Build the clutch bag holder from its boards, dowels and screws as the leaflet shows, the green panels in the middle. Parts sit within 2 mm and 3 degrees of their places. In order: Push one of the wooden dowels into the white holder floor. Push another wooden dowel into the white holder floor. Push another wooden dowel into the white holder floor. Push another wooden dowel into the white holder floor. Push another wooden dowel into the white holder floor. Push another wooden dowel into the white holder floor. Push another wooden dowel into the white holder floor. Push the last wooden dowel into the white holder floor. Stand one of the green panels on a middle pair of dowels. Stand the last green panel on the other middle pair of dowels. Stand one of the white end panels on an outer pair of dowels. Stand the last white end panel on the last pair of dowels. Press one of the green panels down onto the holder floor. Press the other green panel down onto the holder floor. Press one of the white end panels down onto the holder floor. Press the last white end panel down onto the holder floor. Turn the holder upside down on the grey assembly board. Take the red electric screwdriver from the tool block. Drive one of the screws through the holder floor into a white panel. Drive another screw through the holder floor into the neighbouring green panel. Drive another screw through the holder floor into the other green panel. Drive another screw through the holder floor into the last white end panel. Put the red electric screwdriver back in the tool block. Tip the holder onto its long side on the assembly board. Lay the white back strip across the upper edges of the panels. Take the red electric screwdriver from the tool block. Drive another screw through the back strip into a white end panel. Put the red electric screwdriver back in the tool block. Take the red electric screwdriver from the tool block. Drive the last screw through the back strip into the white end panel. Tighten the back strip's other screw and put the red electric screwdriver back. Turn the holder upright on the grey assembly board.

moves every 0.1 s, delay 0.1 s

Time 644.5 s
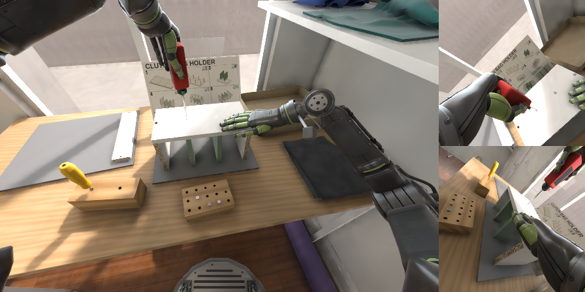C548 R529598346477597508406475522030t555604574i527643597m505654601r483644598l460623585e606590287 L474544362503600502494502400031t533475623i519426626m504433625r488440621l472436609e410522298 E500547

Rr500497503 L503467492500503500500t495468488
Rr500497503 L504475483500504500500e499487492
L505489474500506500500t496468488r500502500e491492490
Rr500497504 L506507466500507499500e483502490
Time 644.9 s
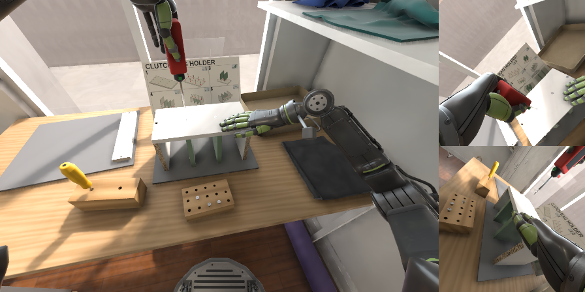C548 R528598346477597508406476522030t555604574i527644597m504654601r482644598l460623585e606590287 L476533355502600502486503401031t534475623i519426626m504433625r487440621l472436609e410516295 E500547

Ri500492508m501471523 L508520460500507499500t497468489r500501500e480508491
L508529459499507499500r500497501e481511492
Ri500491508 L508532461499506499500t497468489e483512493
Ri500491509r500497503 L508534463499506499500e485512494
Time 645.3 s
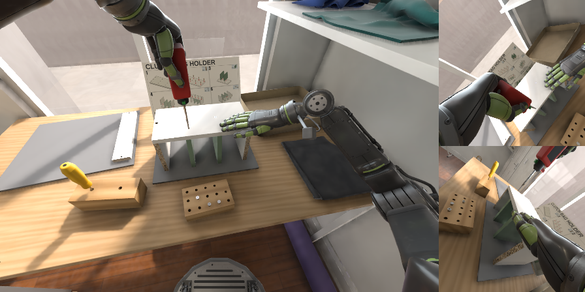C548 R529598346477597508406476523030t555604574i527644597m504654600r482645598l460623585e606590288 L479543339504600502478503403030t536475623i519426626m504433625r487439621l472436609e403519292 E500547

L508535465499506500500t496469489i500523494m500509497r500500499e487510495
Ri500491509 L507536465499506500500
L507537465499506499500r500502499
L507537466500507499500
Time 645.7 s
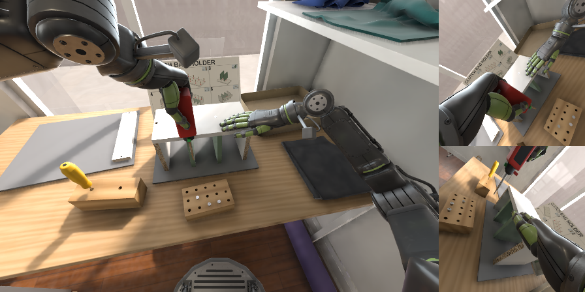C547 R529598346477597508406476523030t555604574i527643597m504654600r482645597l460623585e606590288 L482561321504600502468503405029t537474623i517427626m503434625r488439621l472436609e397526290 E500547

L507535468500507499500
L506528474499506500500i502521495r500502500
L504520482499505500500
L502511491r500499500
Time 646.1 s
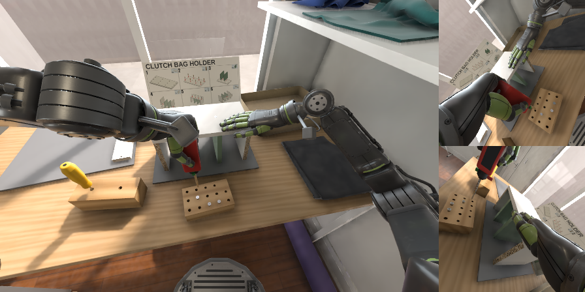C547 R529598346477597508406476523030t555604574i527643597m504654601r482645597l460623585e606590288 L485573310505600502460504408029t537474623i517427626m503434625r488441620l472436609e396529291 E500547

L501503498499501500500r500497501
hold
L500499502r500501500
hold
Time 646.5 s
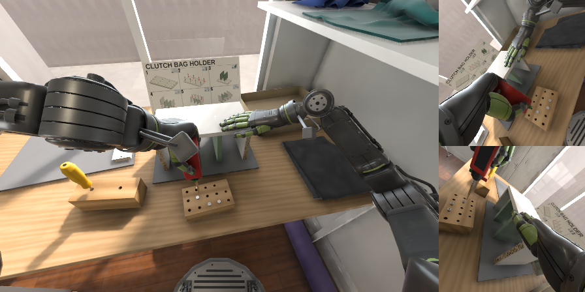C547 R529598346477597508406476523030t555604574i527643597m504654600r482645597l460623585e606590288 L485575308505600501459503409029t537474623i517427626m503434625r487440621l472436609e396531291 E500547

hold
L500499503r500499500
hold
Rm502471523
hold
Lr500501500
hold
L500501500
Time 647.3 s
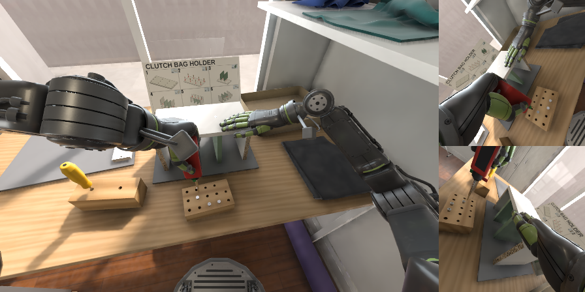C547 R529598346477597508406476523030t555604574i527643597m504654600r482645597l460623585e606590288 L485575308505600501459503409029t537474623i517427626m503434625r487440621l472436609e396531291 E500547

L499504498499500501500
L499506497498500501500r500499500
L500506498
Rm501472523 L500504499499500501500
